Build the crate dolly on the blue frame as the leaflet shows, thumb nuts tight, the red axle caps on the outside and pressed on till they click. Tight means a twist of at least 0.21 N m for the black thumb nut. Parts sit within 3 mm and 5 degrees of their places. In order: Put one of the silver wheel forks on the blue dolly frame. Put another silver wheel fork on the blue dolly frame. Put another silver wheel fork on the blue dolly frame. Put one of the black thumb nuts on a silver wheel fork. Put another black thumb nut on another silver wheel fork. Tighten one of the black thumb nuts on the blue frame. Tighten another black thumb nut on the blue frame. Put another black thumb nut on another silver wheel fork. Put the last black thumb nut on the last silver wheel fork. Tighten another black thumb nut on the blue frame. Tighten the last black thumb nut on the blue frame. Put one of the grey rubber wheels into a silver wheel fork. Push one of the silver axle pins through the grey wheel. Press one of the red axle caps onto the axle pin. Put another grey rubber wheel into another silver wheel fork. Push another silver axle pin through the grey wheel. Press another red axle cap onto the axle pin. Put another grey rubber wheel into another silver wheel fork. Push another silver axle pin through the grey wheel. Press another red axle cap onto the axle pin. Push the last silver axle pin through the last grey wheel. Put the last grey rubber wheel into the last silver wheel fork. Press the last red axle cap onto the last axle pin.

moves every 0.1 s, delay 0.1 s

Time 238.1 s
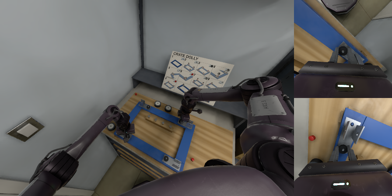C548 R564689356500600500481500402027e593567311 L465690327500600500400500496027e426608264

R500499499500554500500e501506497 L499500498500551500500
R500499499500554500500 L499500498500552500500
R500499499500554500500 L498500498500552500500
R500499499500554500500 L498500498500552500500
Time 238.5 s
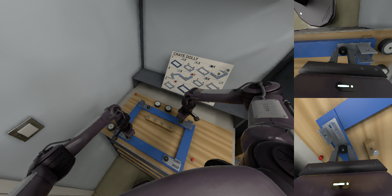C548 R564690356500600500415500447027e594570309 L465690327500600500427500568027e424603267

R500499500500554500500 L498500498500552500500
R500499500500554500500 L498500499500552500500
R500499500500554500500e499506499 L498500499500552500500
R500499500500554500500 L498500499500552500500
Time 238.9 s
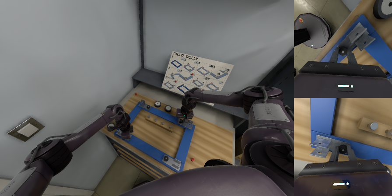C548 R564690356500600500403500526027e596574307 L465690327500600500497500600027e422599271

R501499500500554500500 L498500499500552500500
R501499499500554500500 L498500499500552500500e501484510
R501499499500554500500 L498500500500552500500
R501499499500554500500 L498500500501552500500
